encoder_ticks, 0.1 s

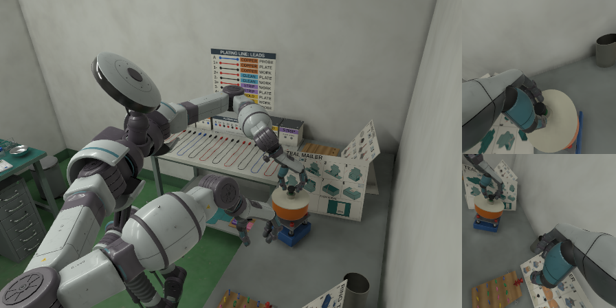R joints 122 76 -93 132 83 -63 31, 546 -241 404, 0 0 -100, 87 50 0, 44, tips 21 26 153, 34 90 155, 9 91 155. L joints 102 63 -91 127 50 -76 78, 628 227 267, -1 -2 -100, -99 -13 1, 35, tips 21 -30 153, 34 -85 154, 9 -86 154. Torso joints 523. Base. Camera 648 -963 1127, -20 84 -51, 98 21 -3
3435,2908,988,3552,2988,1327,2396,44,21,26,153,34,90,155,9,91,155,3211,2761,1011,3495,2617,1179,2932,35,21,-30,153,34,-85,154,9,-86,154,523,0,0,2048

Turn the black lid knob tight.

3433,2909,987,3551,2988,1329,2395,45,21,25,153,34,91,155,9,91,155,3205,2676,1016,3477,2610,945,3222,35,21,-30,153,34,-85,154,9,-85,154,524,0,0,2048
